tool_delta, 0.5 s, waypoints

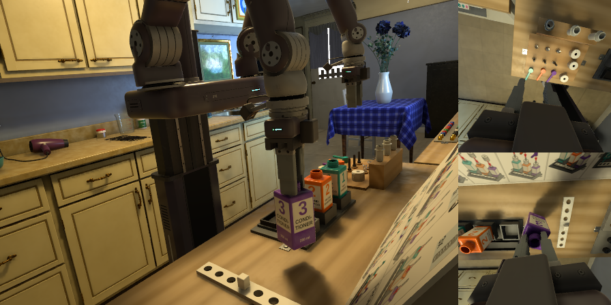R 92 188 502, 0 100 -1, -54 -1 -84, 26. L 421 119 1031, 0 100 -1, -67 0 -74, 40. Base. Camera 347, -3 23 97, 99 11 0

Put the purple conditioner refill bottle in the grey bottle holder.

R474415482501500461494 L500500500 B500500500
